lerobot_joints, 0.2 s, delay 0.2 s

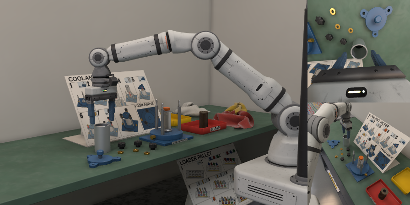R joints -44 44 58 0 78 44, 542 474 122, -1 0 -100, 0 100 0, 75. Torso joints 415. Camera -603 1277 401, 72 -67 -16, -68 -73 -1
{"j1.pos": -44.3, "j2.pos": 44.4, "j3.pos": 57.6, "j4.pos": 0.5, "j5.pos": 78.2, "j6.pos": 44.2, "grip.pos": 68, "t1.pos": 414.8}

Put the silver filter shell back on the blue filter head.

{"j1.pos": -44.4, "j2.pos": 45.0, "j3.pos": 60.1, "j4.pos": 0.5, "j5.pos": 75.0, "j6.pos": 44.2, "grip.pos": 65, "t1.pos": 414.8}
